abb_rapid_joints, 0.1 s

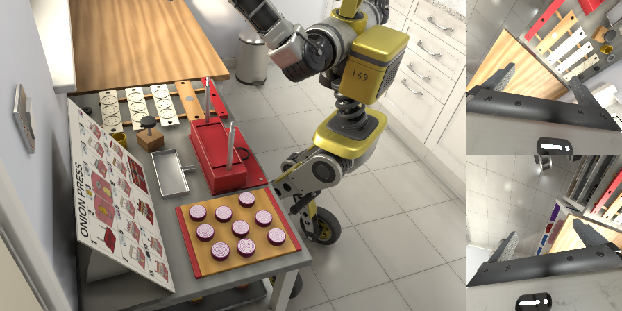R joints 143 42 -111 104 -49 98 -123, 362 -178 353, 0 0 -100, 0 100 0, 110. L joints 136 22 -125 63 -47 98 -149, 503 186 371, 0 0 -100, 0 100 0, 110. Torso joints 373. Base. Camera -342 1052 801, 42 -61 -67, -78 -62 6
T_ROB_R: MoveAbsJ [143.1,42.1,-110.9,103.7,-49.4,98.0,-122.9], vmax, fine, tool0;
T_ROB_R: g_MoveTo 110.0;
T_ROB_L: MoveAbsJ [136.4,22.1,-125.2,63.2,-46.7,98.4,-149.1], vmax, fine, tool0;
T_ROB_L: g_MoveTo 110.0;
Set_torso [373.3];
Set_base [0.0,0.0,0.0];

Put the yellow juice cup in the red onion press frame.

T_ROB_R: MoveAbsJ [143.1,42.1,-110.9,103.8,-49.4,97.9,-122.7], vmax, fine, tool0;
Set_base [0.0,0.0,6.4];
